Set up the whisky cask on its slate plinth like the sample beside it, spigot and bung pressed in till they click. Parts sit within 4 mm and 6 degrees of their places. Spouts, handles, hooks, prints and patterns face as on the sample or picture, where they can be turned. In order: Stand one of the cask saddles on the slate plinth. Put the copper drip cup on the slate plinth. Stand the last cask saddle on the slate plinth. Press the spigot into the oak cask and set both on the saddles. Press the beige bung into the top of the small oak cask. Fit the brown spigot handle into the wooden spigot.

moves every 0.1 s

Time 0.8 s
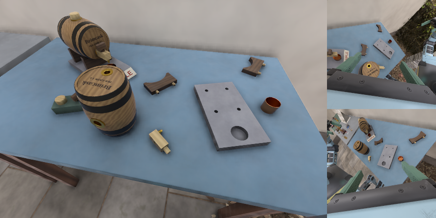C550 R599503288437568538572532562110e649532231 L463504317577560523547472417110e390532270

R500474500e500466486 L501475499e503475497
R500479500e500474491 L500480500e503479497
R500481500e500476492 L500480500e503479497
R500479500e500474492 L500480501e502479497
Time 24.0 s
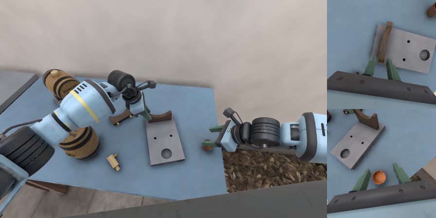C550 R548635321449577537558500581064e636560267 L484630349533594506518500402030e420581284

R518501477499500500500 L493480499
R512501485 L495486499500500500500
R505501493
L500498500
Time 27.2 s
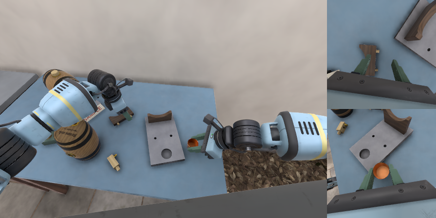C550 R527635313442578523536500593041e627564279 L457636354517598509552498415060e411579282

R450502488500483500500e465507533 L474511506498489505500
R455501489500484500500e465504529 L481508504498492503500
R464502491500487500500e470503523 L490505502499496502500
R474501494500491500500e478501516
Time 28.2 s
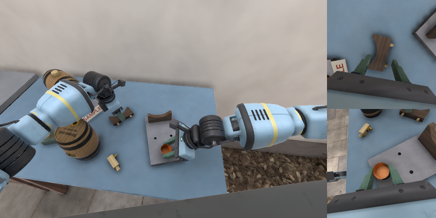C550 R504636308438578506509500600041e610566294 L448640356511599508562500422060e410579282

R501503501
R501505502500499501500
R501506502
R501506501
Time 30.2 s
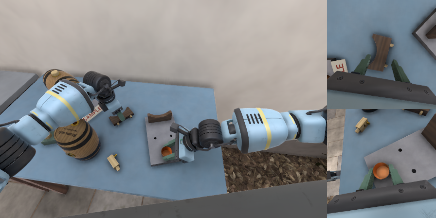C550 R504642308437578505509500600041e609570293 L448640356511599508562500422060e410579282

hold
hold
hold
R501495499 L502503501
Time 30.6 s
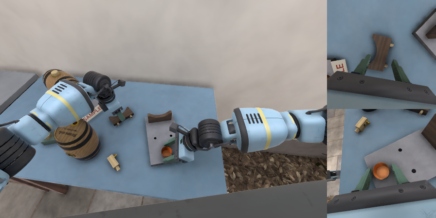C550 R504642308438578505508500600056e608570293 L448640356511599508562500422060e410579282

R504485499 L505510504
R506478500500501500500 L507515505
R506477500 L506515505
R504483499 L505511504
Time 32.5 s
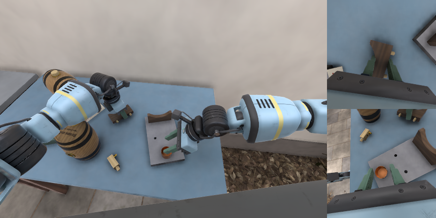C550 R504629312437578502511507599042e610562294 L452642359510599509562501421033e416579284

R481475530486504504500 L502474497508508501500
R479472532485504504500 L504476495511510502500
R479471531484504504500 L505478495513511502500
R480471531484505504500 L506481494514512502500
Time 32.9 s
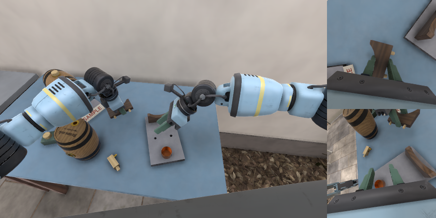C550 R496617325432573488515530594042e601561300 L453631357510597523549516415033e406577281

R480471531485505504500 L506482494514513502500
R479471531485504505500 L506481495513513502500
R479472531485504505500 L506480495513512502500
R482475528486504504500 L506481495514512503500
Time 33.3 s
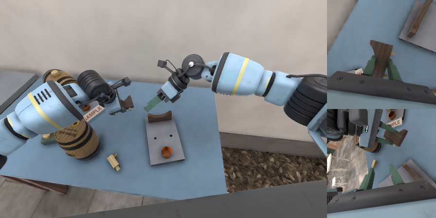C550 R487604339426563477518552583042e588561305 L456623355513590541532535412033e397576276

R484477526488504503500 L506481494514512503500
R487482521491503502500 L507480494514512502500
R491487515494502502500 L507480494514513502500
R496494508497501501500 L507481494514513502500
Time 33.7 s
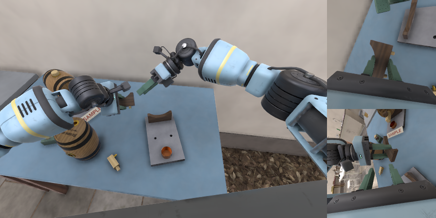C550 R481596348423556471519564574042e576560308 L459614352519581556513555417033e391575272

R499498503499501500500 L507481494514512502500
L507481493513512502500
L507481493513511503500
L505484495511509502500
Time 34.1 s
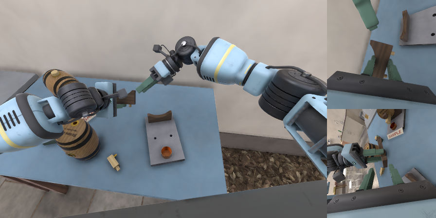C550 R481595349422556471520565573042e575559308 L462606349528569567497571429033e385574268

L504488496508508501500
L502493498505505501500
hold
hold
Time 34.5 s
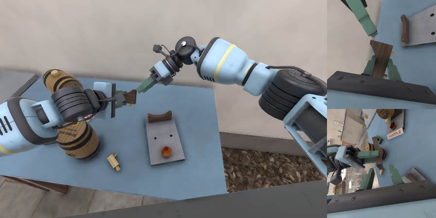C550 R481596349423556471520565573042e575559308 L463603348532564570490576436033e383574266

hold
hold
R493504497
R486509493501500501500
R482511491
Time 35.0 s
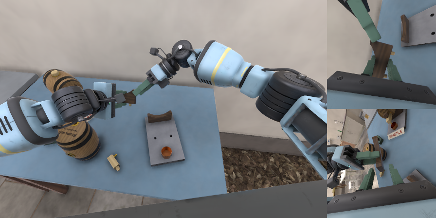C550 R477598347422556471519565574042e573561308 L463603348532564570490576436033e383574266

R483511492501500501500
R484509493e492502500
R487508494501500500500
R493504497
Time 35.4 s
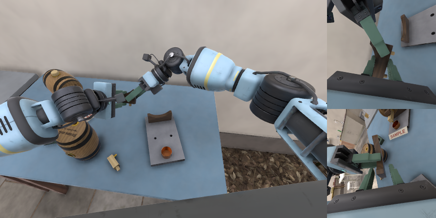C550 R470602344422556472519564575042e570562308 L463603348532564570490576436033e384574266

hold
R500500500
R500500500500500500460
R500500500500500500460
R500500500500500500460
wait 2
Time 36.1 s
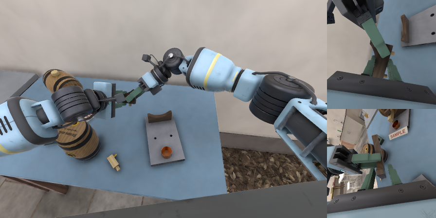C550 R470602344422556472519564575029e570562308 L463603348532564570490576436033e383574266

R500500500500500500471
hold
hold
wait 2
L500500500500500500515
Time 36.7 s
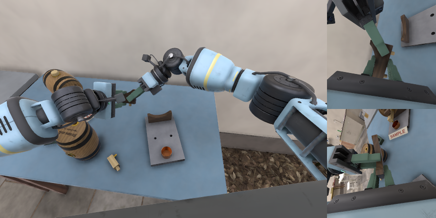C550 R470602344422556472519564575014e570562308 L463603348532564570490576436033e383574266

hold
hold
hold
L498496496
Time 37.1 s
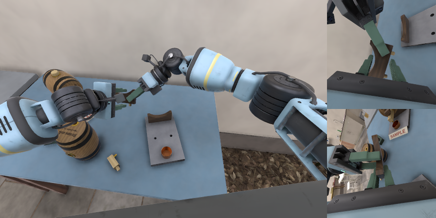C550 R470602344422556472519564575014e570562308 L463602348532564570490576436048e383574266

L494488487
L490483481499499499500
L489482481
L488486487497498497496
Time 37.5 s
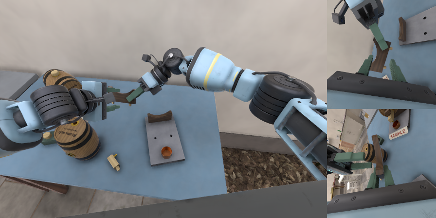C550 R470602344422556472519564575014e570562308 L459595341532564570492575435046e378571262

L486493496495497493500
R504504498502499501500 L484498503492495490500
R512510494506497501500 L482501507490494488500
R522517490510495501500 L482501509490493487500
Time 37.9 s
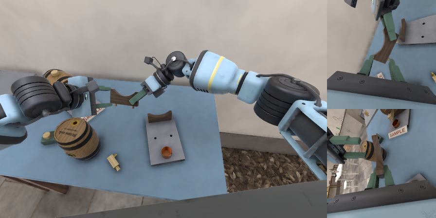C550 R474605343422557473516559579014e573563307 L452594342537567564509566426044e374568258

R528522487513493500500 L482501510490493487500
R530524485515491500500 L481502510489493487500
R530524485516491501500 L481501509490493487500
R531525486515491501500 L481501509490493487500
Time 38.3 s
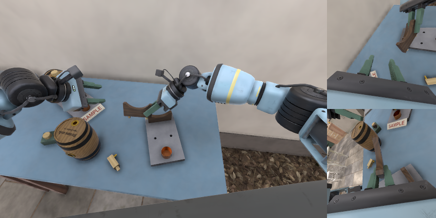C550 R487616336425562478505539592014e587567304 L444595346544568558530550419044e372567255

R531525486515491501500 L481501510490493487500
R531525485515491501500 L481502510489493486500
R530524485515492500500 L482501509490493486500
R529523486514492500500 L481501509490493487500
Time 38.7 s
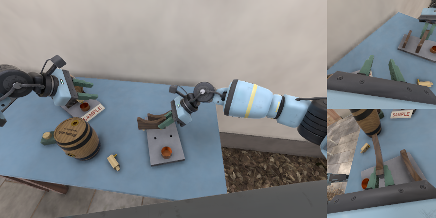C550 R500626329427566483492517598014e601571297 L435595350552567553548528417044e372568254

R527521487513492501500 L481501510490493487500
R523519489511494501500 L482501510490493487500
R518514492509495500500 L483500509490494488500
R511509495506497500500 L484500508491494489500
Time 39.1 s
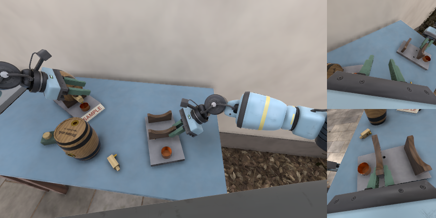C550 R509634325428568487483501599014e610574291 L427595355560564548559505419044e373569255

R504504498502499500500 L487500507493495491500
L491501505495497494500
R500500500
hold
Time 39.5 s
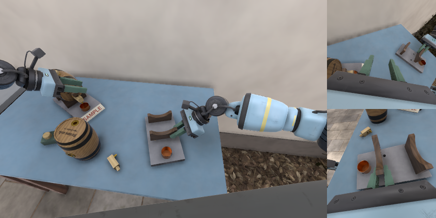C550 R510634325428568487483500599014e611574290 L424595356563562547562496422044e374569256

hold
R500500501
R500501503
R499502505
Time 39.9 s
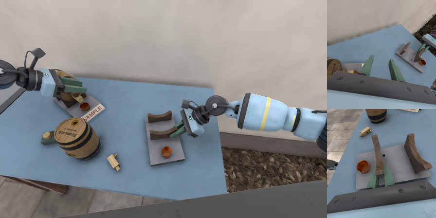C550 R510635326428568487483500599014e610574290 L424595356563562547562496422044e374569256

R499503505
R500503505500500499500
R500503505e496497504
R500502505
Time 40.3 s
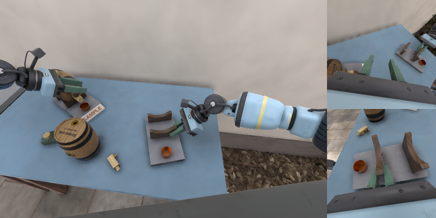C550 R510636328429569487483501599014e608574291 L424595356563562547562496422044e374569256

R500502504
R500504503
R500506501
R499506500
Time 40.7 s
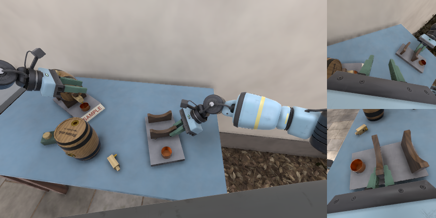C550 R510638329429569487483500599014e607575291 L424595356563562547562496422044e374569256

R500505500
R500506500500500499500
R500507500500500498500
R501507500500500498500
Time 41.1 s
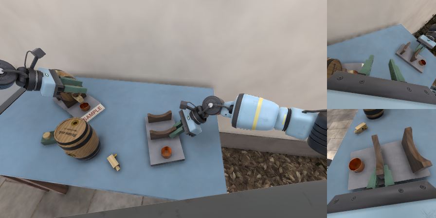C550 R510640329429569487482501598014e606576292 L424595356563562547562496422044e374569256

R501508500500500497500
R502508499500500496500
R502510499500500495500
R503512499500500494500
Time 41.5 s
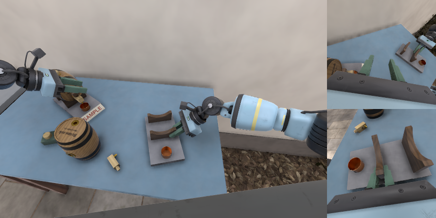C550 R510641329429569487482501598014e606577292 L424595357563562547562496422044e374569256

R503515499
R504517498500500493500
R500501501500500500500
hold
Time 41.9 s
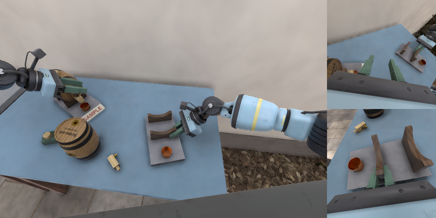C550 R510640329429569487482501598014e606577291 L425596356563562547562496422044e374569256

hold
hold
hold
hold
R500501501500501500515
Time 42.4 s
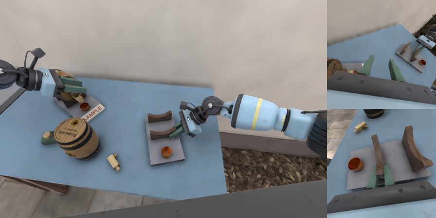C550 R510640329429569486482501598014e606577291 L424595356563562547562496422044e374569256

hold
hold
R500500500500500500500
R500499500
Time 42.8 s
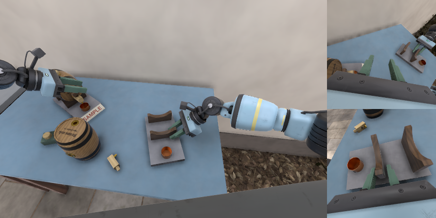C550 R510641329429569487483501598029e606577291 L424595356563562547562496422044e374569256

R506492501
R514483502
R518479503
R517479502500500500540
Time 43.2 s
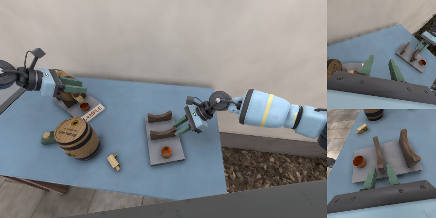C550 R516634330429569487483501598029e611574290 L424595356563562547562496422044e374569256

R508482499500499500540 L500501500
R497486496500497500540
R482490490500494501540
R468492486500492501528
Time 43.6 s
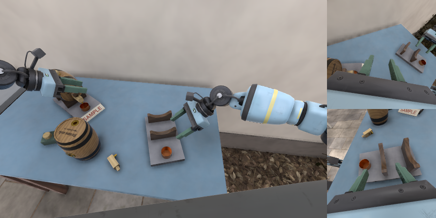C550 R512628327429568483477500597084e611571291 L424595356563562547562496422044e374569256

R459493482500490500500
R455493479500489500500e468499518
R454495478499489501500
R454499479499489501500
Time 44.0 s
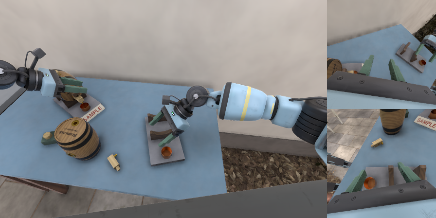C550 R492625319433568471461501592090e598572298 L424596357563562547562496422044e374569256

R455506479500488500500
R456510480500489500500
R457515480500490501500
R458519481500490501500
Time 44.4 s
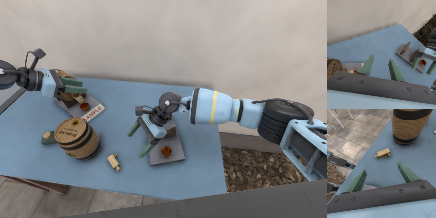C550 R472631310438567459446501584090e579577302 L424596357563562547562496422044e374570256

R461519482500490500500
R465518484500491500500
R472514487501493501500
R479511490500495501500
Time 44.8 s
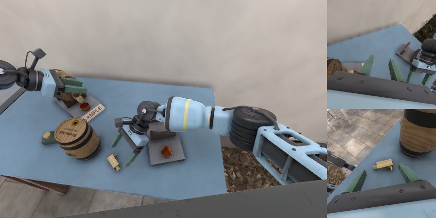C550 R458638303443567452435500576090e560582301 L424596357563562547562496422044e374570256

R488506495500497500500
hold
hold
hold
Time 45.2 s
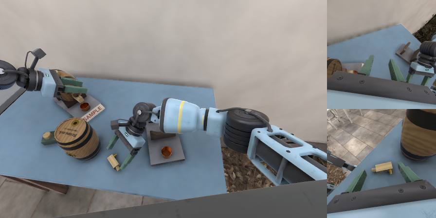C550 R456639302444567451434500575090e555583300 L424596357563562547562496422044e374569256

hold
R497508496
R494515493
R493516492
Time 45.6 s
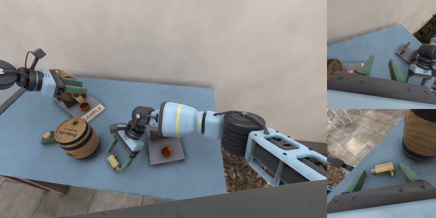C550 R454643300444567451434500575090e554584298 L424596357563562547562496422044e374570256

R495513494
R496510496
R497507497
hold
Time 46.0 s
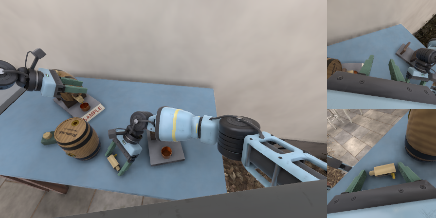C550 R453647298444567451434500575090e551587297 L424596357563562547562496422044e374570256

R500501500
R500500500500500500460
R500500500500500500460
R500500500500500500460
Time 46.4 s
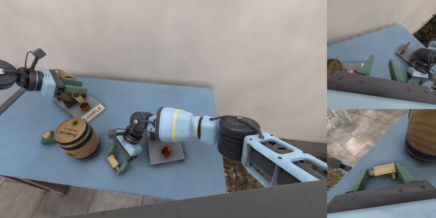C550 R453647298444567451434500575069e551587297 L424596357563562547562496422044e374570256

R500500500500500500460
R500500500500500500490
R500500500500500500490
R500500500500500500490
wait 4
R500486500 L503500491497498497500
R500473501501500501500e509485511 L507499480494496493500
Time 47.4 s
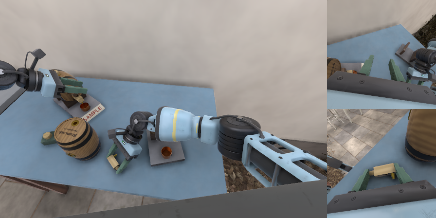C550 R453644298444567451434500575067e552586297 L425596355563562547563494423044e373570255

R499468504504499503500 L510498473493495490500
R498469507506498506500 L512499469492494488500
R496471511509497510500 L512499467490494488500
R495475513511496512500 L512499467490494488500
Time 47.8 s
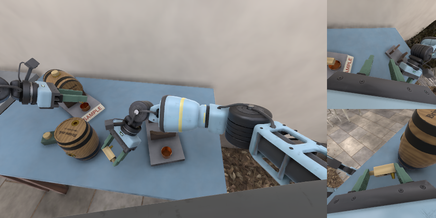C550 R452631302439566456433487573067e557580301 L430595342569557545567474431044e368569245

R495477515512495512500 L512499468491494488500
R495477515512495512500 L512499468491494488500
R495477515512496513500 L511498470491495488500
R495477515513496513500 L510499473492495489500
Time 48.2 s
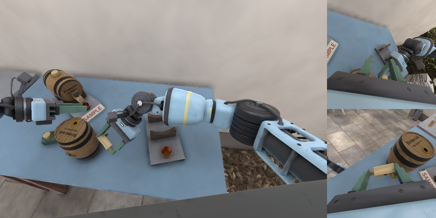C550 R450621308430561463433461563067e560578302 L435595328574550544567453442044e363567234

R495477514513496513500 L508499479494496492500
R495477515512496512500 L506499484495498494500
R495477515512496512500 L503500491497499497500
R495477515512496513500
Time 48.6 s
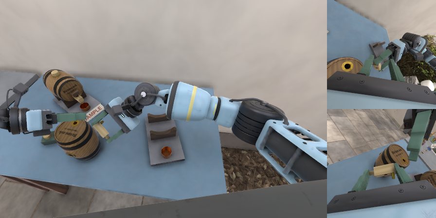C550 R448610315421554470439438549067e562578303 L437595321577547544564442450044e361565228

R495478513512496512500
R496479512511496511500
R496482510509497510500
R497486508507498507500
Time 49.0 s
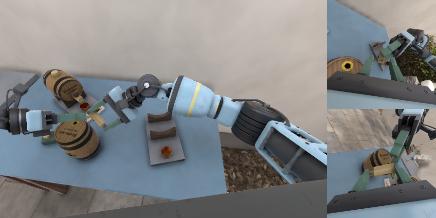C550 R446601320414544473449421534067e562579302 L437595321576547544564442450044e361565228

R498492505504499504500
hold
hold
hold
hold
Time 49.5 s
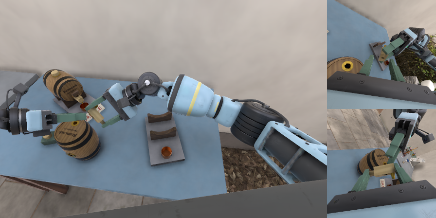C550 R445599322413542474451418531067e562579302 L437595321576547544564443450044e361565228

L508503503501500500500
L517506505502500500500
L520509508502500500500
L518510509
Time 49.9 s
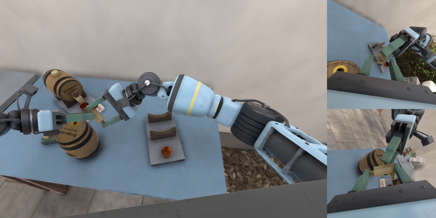C550 R445599322413542474451418531067e562579302 L443597323577546545564444448044e363568232

L516509509
L513508508
L508505505
hold
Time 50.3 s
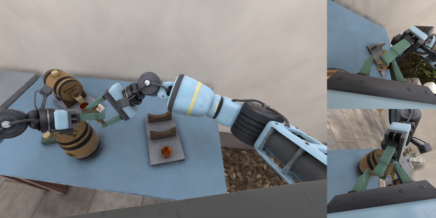C550 R445599322413542474451418531067e562579302 L449600326576546545564444448044e366572236

hold
L500500499500499500460
L500500500500500500460
L500500500500500500460
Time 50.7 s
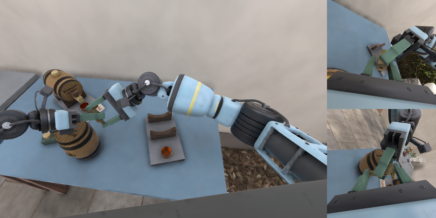C550 R445599322413542474451418531067e562579302 L449600326576546546565444448026e365572236

hold
hold
R500500500
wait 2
R500500500500500500515
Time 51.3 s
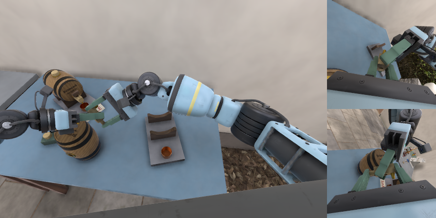C550 R445599321413542474451418531067e562579302 L449600326576546546565444448021e365572236

hold
hold
hold
R505498502
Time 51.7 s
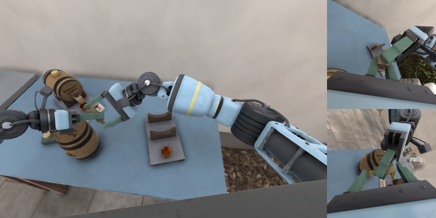C550 R446599321413542474451418531082e562579302 L449600326576546546565444448021e365572236

R515493505
R523489507
R526487508
R527488513498502498464
